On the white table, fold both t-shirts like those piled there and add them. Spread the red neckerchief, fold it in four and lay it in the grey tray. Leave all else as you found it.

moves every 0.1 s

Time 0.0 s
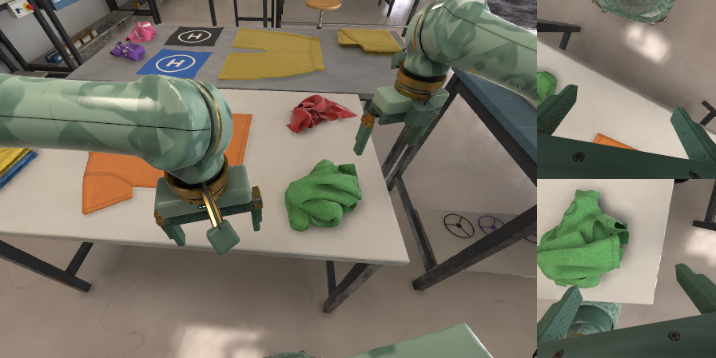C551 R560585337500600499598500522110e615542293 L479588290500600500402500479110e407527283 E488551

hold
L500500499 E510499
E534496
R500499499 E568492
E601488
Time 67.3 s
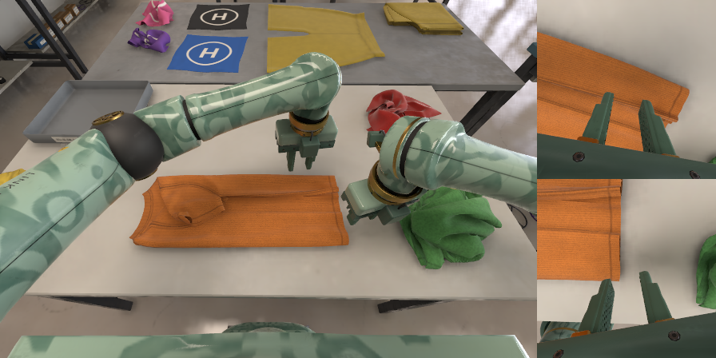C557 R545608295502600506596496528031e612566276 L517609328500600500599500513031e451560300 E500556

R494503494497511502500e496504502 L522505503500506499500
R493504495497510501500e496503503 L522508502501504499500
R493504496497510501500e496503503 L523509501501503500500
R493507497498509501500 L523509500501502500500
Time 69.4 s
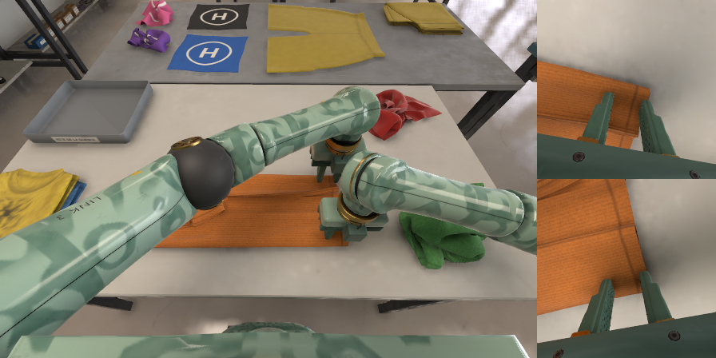C557 R536625292500600500600500499031e606578273 L536624329500600500600500500031e476562290 E500556

Re498507495 Le499497501
hold
R500500499
L500500500
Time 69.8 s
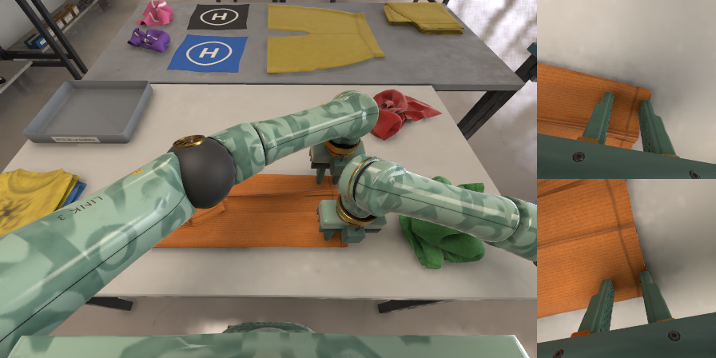C557 R536627292500600500600500499031e605580272 L536626330500600500600500500031e476561291 E500556

hold
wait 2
R500501500 L500501499
R500502500 L500502500
R500503499 L500503500
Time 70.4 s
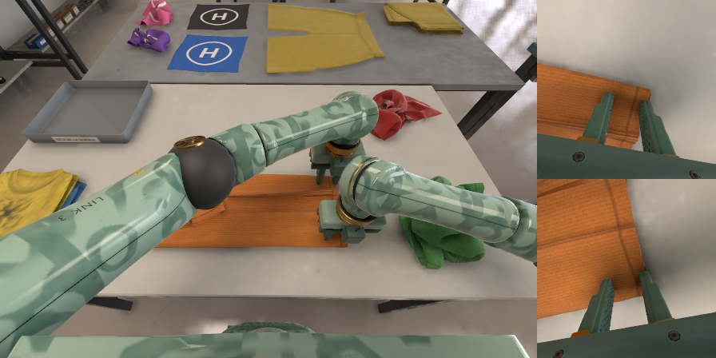C557 R536627292500600500600500499031e605580272 L536626330500600500600500499031e477561290 E500556

R500503499 L500503500500499499500
R500503500 L499503500
L499503500
hold
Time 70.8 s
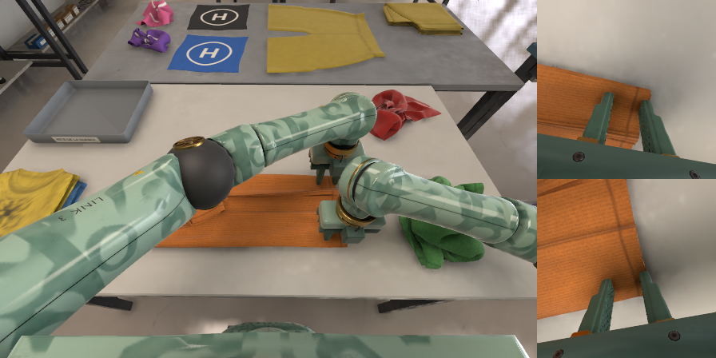C557 R536627292500600500600500499031e605581272 L536627330501600500600499500031e476562291 E500556

hold
hold
R500503499
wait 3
R500503500500500500494 L500503500500500500494
hold
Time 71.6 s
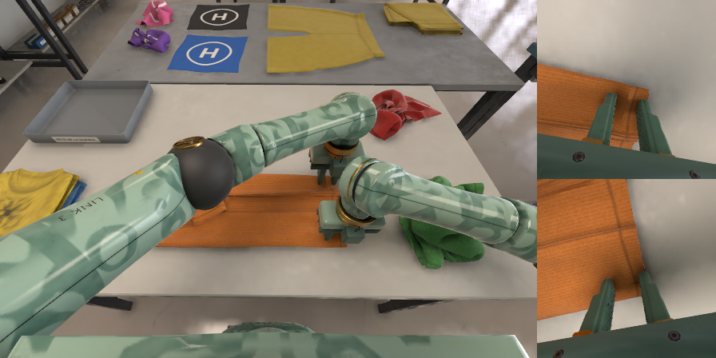C557 R536627292500600501600500499026e605581272 L537627330501600500600499500025e476562291 E500556

hold
hold
R500503499499500500493 L499503499500500501493
hold
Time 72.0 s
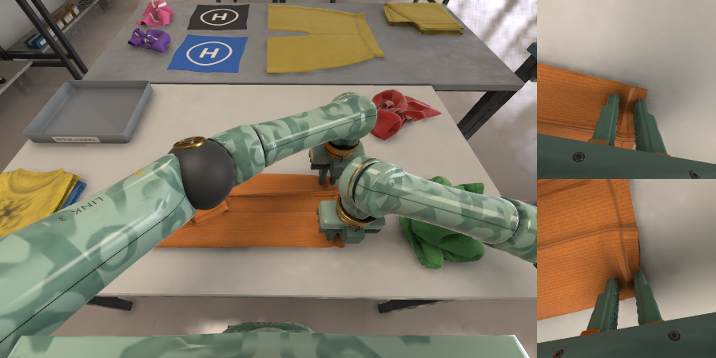C557 R536627292500600500600500500019e605581272 L536627330500600500600500500019e476562291 E500556

R500503500499500500493 L499503500500500500493
hold
R500503500500500500495 L499504499500500500496
hold
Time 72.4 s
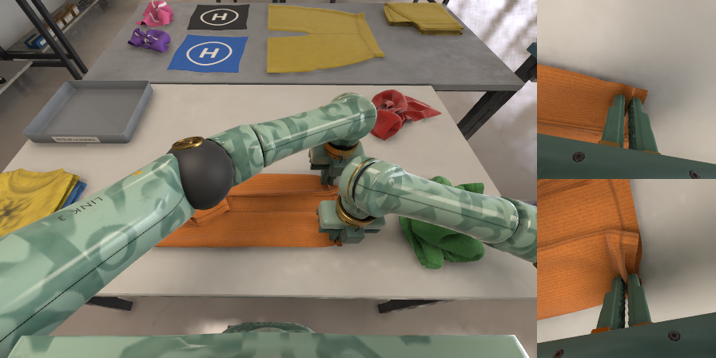C557 R536627292500600500600500500006e605581272 L536627330501600501600499500007e476562291 E500556

R501503500500501499495 L500503499500500500495
hold
R500503500
hold
L500504500
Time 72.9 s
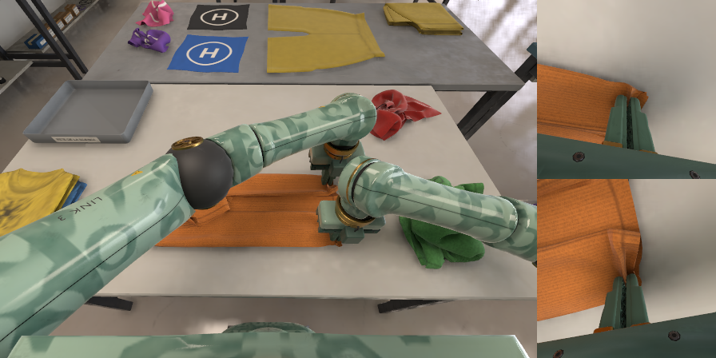C557 R536627292500600500600500499003e605581272 L536627330501600501600499500003e475562291 E500556

hold
hold
R500497500 L499498499499500500500e497493505
R499491500499499499500 L498492499
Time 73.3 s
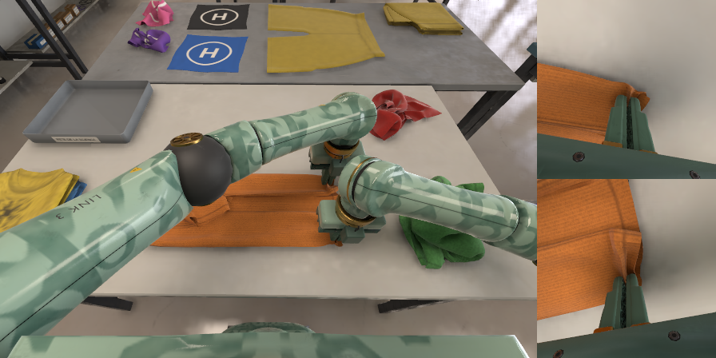C557 R536626292501600500600499499003e605580273 L536626330501600500600499500003e475561291 E500556

R497487500499499498500 L497487500499500499500
R496484499 L497484499499500498500
R495483499500500498500 L496482499500500498500
R495483500500500497500 L495482500500500498500
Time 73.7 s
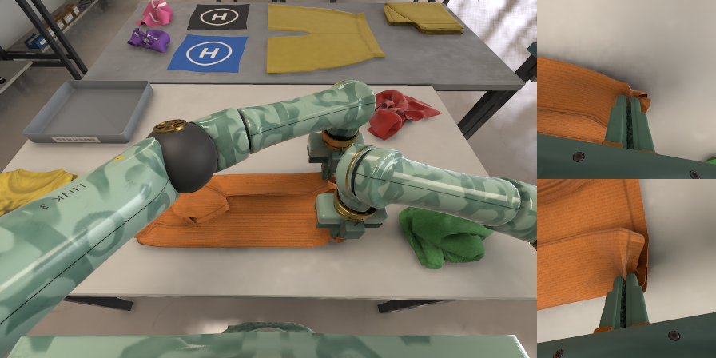C557 R534620292503600500600497500003e603576278 L535619329503600500600497500003e470559295 E500556

R494482500500500496500 L494482500499500497500
R493482500500500497500 L493482500499500497500
R493481499500500497500 L493481499500500497500
R492481499500500497500e487482518 L492481499500500497500
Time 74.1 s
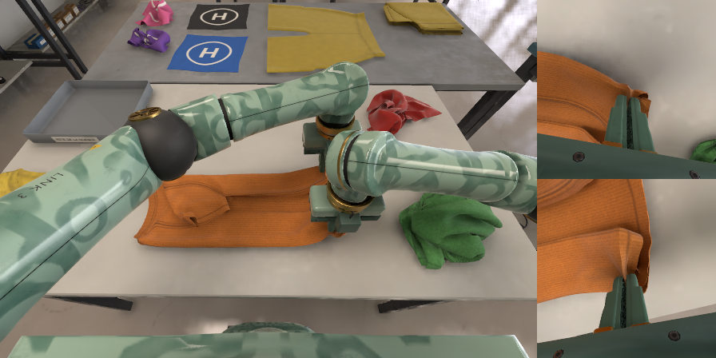C557 R532612292508600500600492499003e599568286 L532612329508600500600492500003e463557298 E500556

R491481499499500497500e485482518 L491481499500500497500
R490481499499500496500e484480518 L489481500499500497500
R489481499500500496500e483477518 L489481500499500497500
R488482499500500497500e483473518 L489481500500500497500
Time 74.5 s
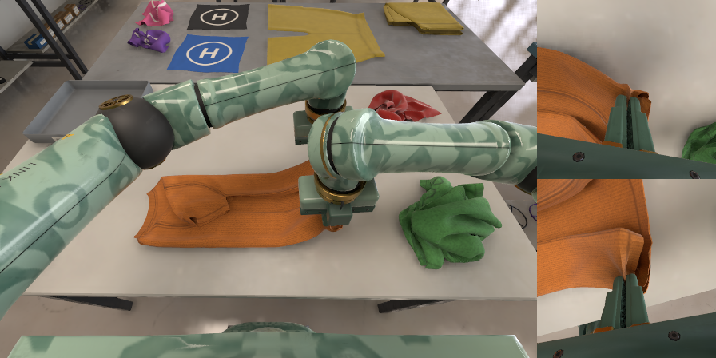C557 R527604292513599500599487500003e593560294 L528604330512599499599488500003e455554301 E500556

R488483499500500497500e483471517 L488483499500500497500
R488484500500500497500e482473515 L488484499500500497500
R487484499500499497500 L487484499499500497500
R487485498499500497500 L487484499500500497500
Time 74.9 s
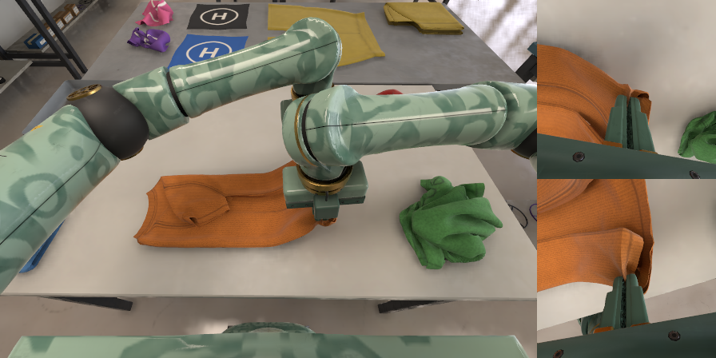C557 R522597292517599500599483500003e585548300 L522597329517599499599483500003e447552303 E500556

R486485499499500497500e480472509 L486485500500500497500
R486486500500500497500 L486487500500500497500
R486487499500500497500e481474507 L486487500499500497500
R486489499500500497500e481476506 L486488499499500497500
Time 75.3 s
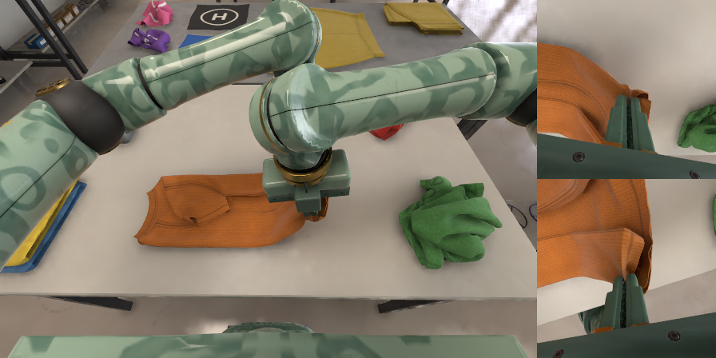C557 R516592292522598499598478500003e577537303 L517591329521598499598479500003e439550304 E500556

R487489500500500497500e481479504 L486489500500500497500
R487489499500500498500 L487489499
R487490499500500498500 L488491499500500498500
R488492499500500498500 L489492500500500498500
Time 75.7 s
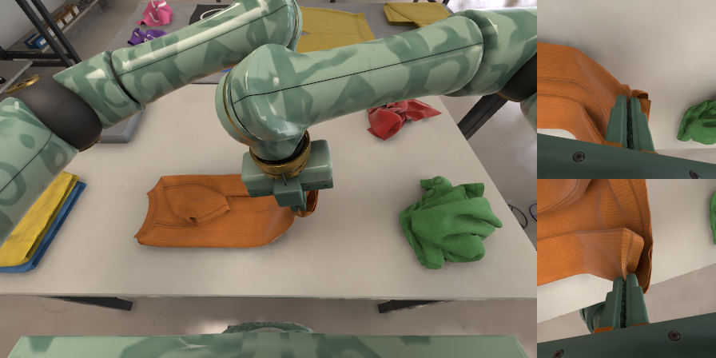C557 R511588292525597500597475500002e569530305 L511587329525597500597475500003e432549304 E500556

L492495500
R498498500
hold
hold
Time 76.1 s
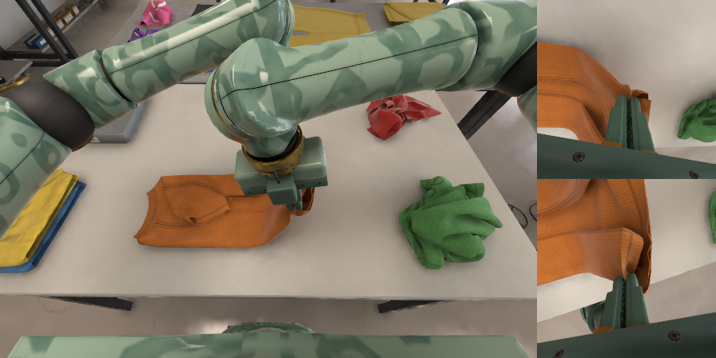C557 R510587292525597499597475500002e567528305 L510586329525597499597475500003e430549304 E500556

R499500499
hold
hold
hold
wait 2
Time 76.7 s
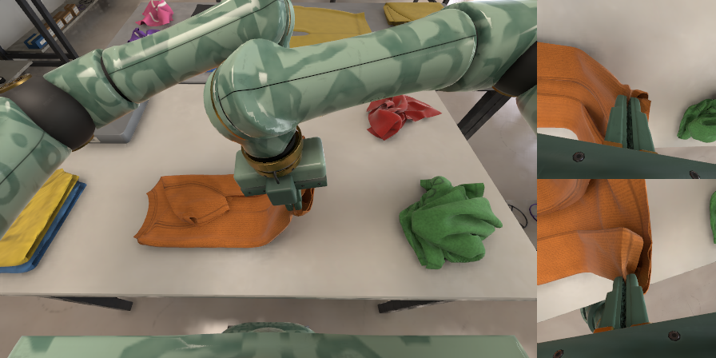C557 R510587292525597499597475500002e566528305 L510586329525597499597475500003e430549304 E500556

B500503500
B500512500
B500525499
L497499499500500499500 B500537499
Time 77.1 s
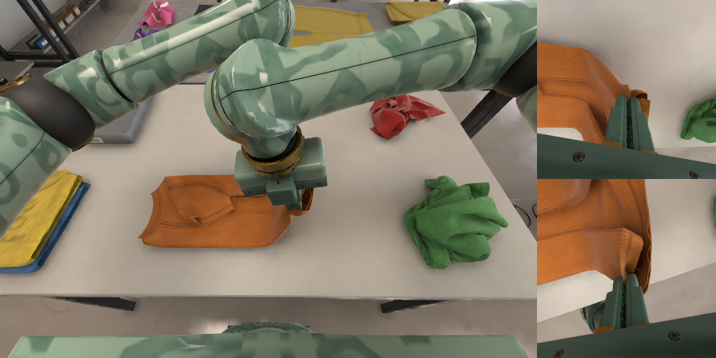C557 R509587292525597499597475500002e566529305 L509587329525597499597475500003e429549304 E500556

B500546499
B500552499
B500556499
B500557499
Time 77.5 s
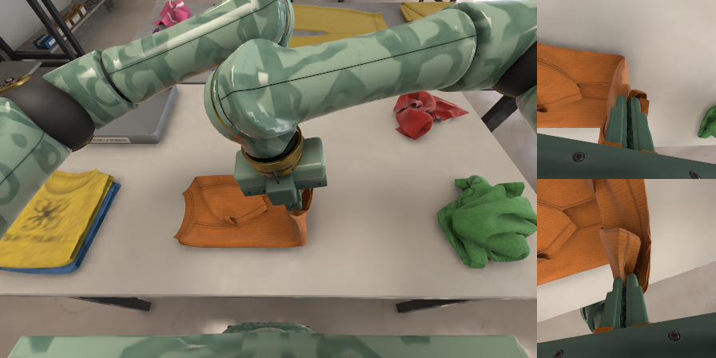C557 R509587292525597499597475500002e566528305 L510586329525597499597475500003e430549304 E500556

B500553499
B500546499
B500538499
B500527499
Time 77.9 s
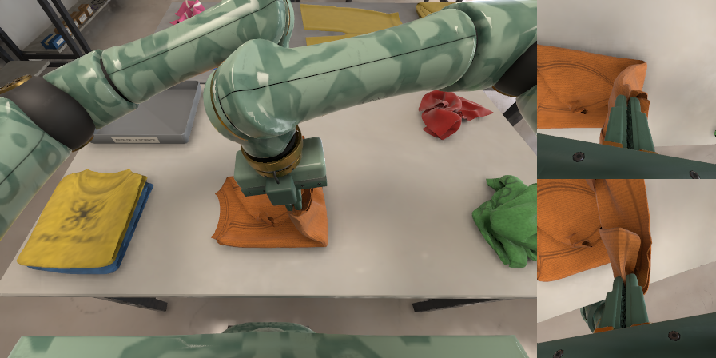C557 R510587292526597499597474500002e567528305 L510586329526597499597474500003e430549304 E500556

B500514500
hold
hold
hold
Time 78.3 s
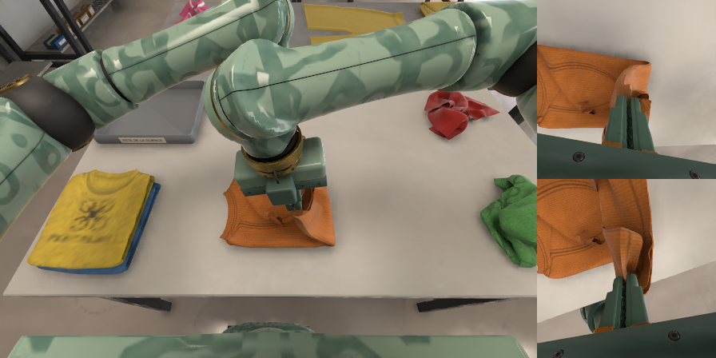C557 R509587292525597499597475500002e566528305 L510586329525597499597475500003e430549304 E500556

hold
hold
hold
hold
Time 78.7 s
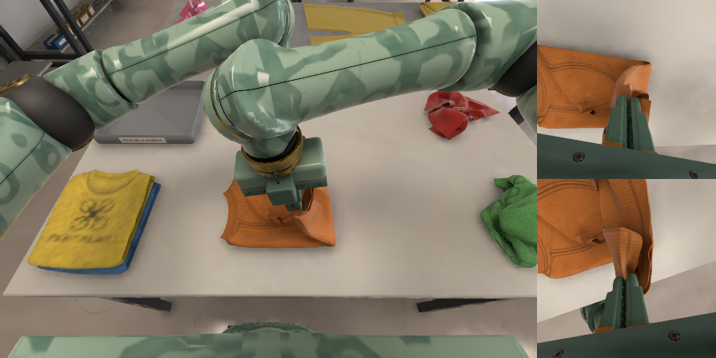C557 R510587292525597499597475500002e566528305 L510586329525597499597475500003e430549304 E500556

hold
hold
R495502499500500499500 L495501499500500499500
R490504499 L490503499500500497500
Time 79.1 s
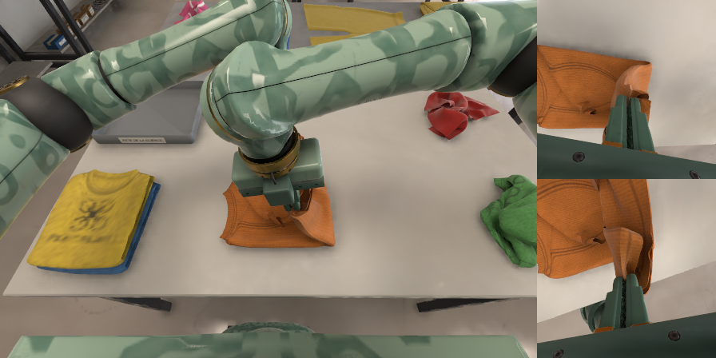C557 R508588292526597499597474500002e565528305 L508587329526596499596474500003e429549303 E500556

R487505499500500498500 L486505499500500496500
R487506499 L486506499500499496500
R487507499501500499500 L487507499500499497500
R487508499501499499500 L487508499500500497500
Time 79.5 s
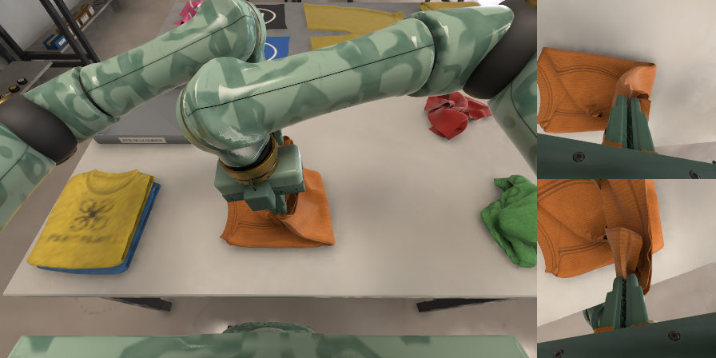C557 R503591291528596500596472500002e559529305 L503590329531595500595469501003e422554301 E500556

R486508499500499498500 L486508499500500496500
R486509499500500498500e483509500 L486509499500500495500
R487510499500500498500 L486510499500500495500
R488511499500500498500 L487511498500500496500
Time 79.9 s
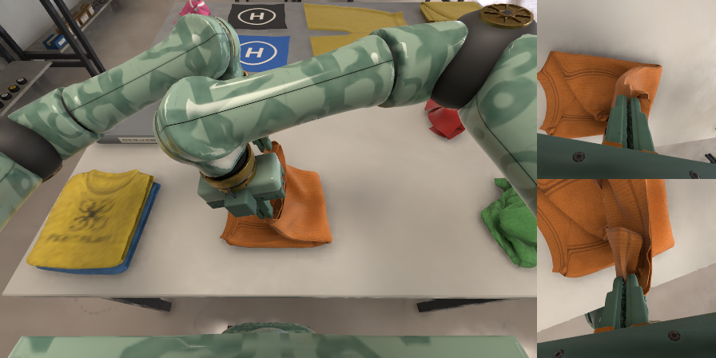C557 R497594291531595500595469500002e551532305 L497594328538593500593462500003e415559298 E500556

R488512499501500498500 L487511498500500496500
R487513498501500498500 L487513499500499496500
R487514499 L487515499500500496500
R488515499500500498500 L488515499501500496500
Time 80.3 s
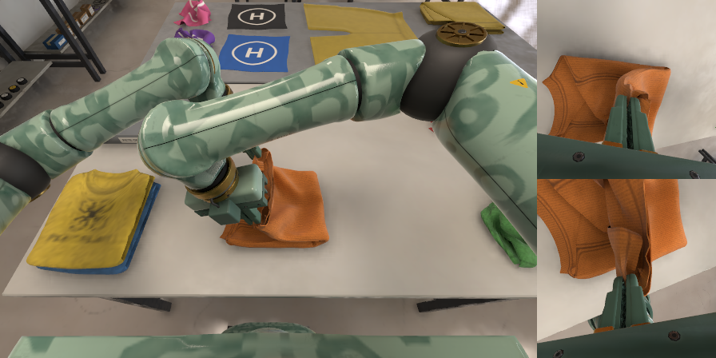C557 R492600291534594500594466500002e544536304 L492599328543590500590457500003e408565293 E500556

R489516499500500498500e486515496 L489516499500500495500
R490516499500499498500 L490516499500500495500
R491515499500499498500 L491517499500500496500
R491515499 L491516499501500496500
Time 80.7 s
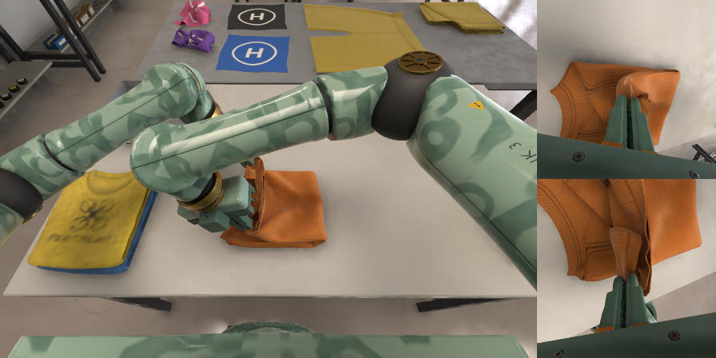C557 R488607291537593500593463501002e538542302 L488606328548588500588452500003e403571287 E500556

R491515499500500499500 L491515499500500496500
R492515499501500499500 L491515499500499497500
R493515499501500498500 L493515499500499497500
R494514499 L494514499500500497500
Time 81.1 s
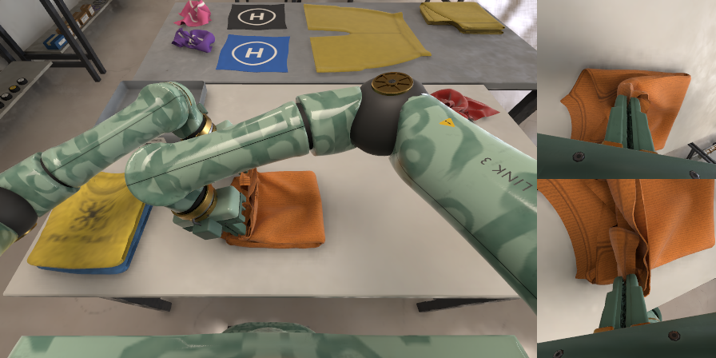C557 R485613290539592500592461501002e533546300 L485612328552585500585448501003e400575282 E500556

R494513500500500499500e493514495 L494514500
R495513499 L494514500500500498500
R495512499500500499500 L495513499501500497500
R496511499 L496511499
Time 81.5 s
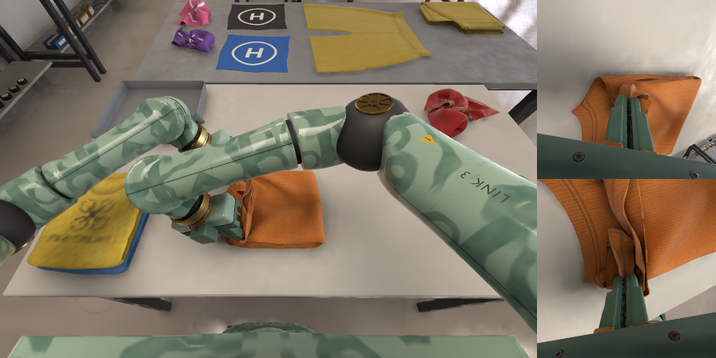C557 R482619290540591500591460501002e530551298 L482619328555583500583445500003e399579279 E500556

R497507499 L498506499500500499500
R500502500
L500500500
hold
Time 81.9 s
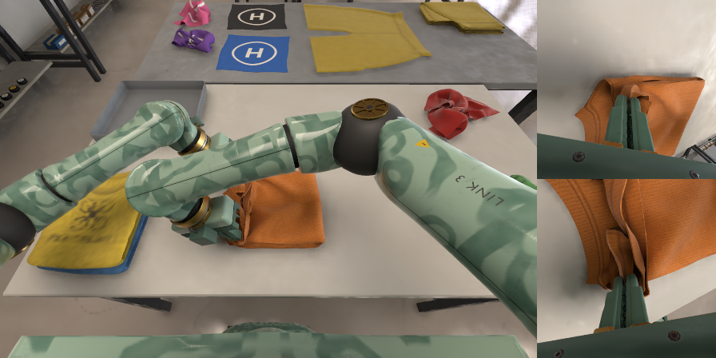C557 R482621290540592500592460501002e529553298 L481620328556583500583444501003e398580278 E500556

hold
hold
R500500500
R499499501
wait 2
R501500499
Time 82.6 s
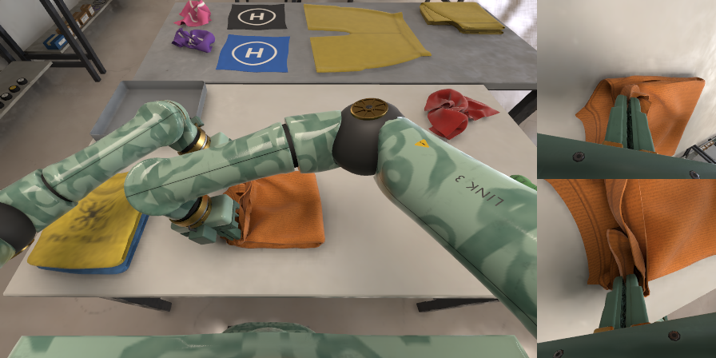C557 R482621291540591500591460501002e529553298 L481620328556583500583444501003e399580278 E500556

hold
R499500499 L499500499
R496501499 L496500499
R494501499 L494501500500500499500
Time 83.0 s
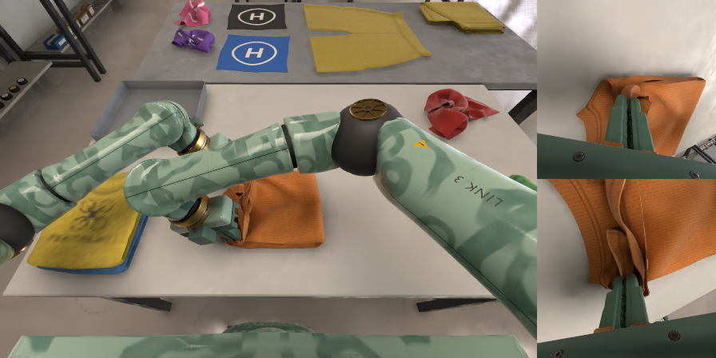C557 R481621291540591500591460501002e529553297 L481620328556583500583444501003e398580278 E500556

R493501499500500501500 L493501500
R495501499 L495501500
hold
hold
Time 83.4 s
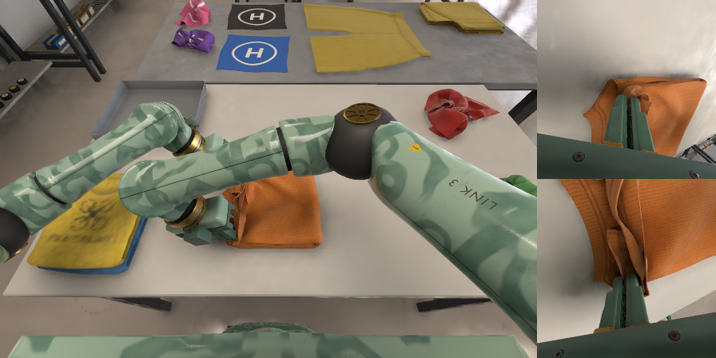C557 R479621290540592500592460501002e527553296 L479621328556583500583444501003e397580277 E500556

hold
hold
hold
L500499499
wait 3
R500499500500500500514 L500500499500500500513
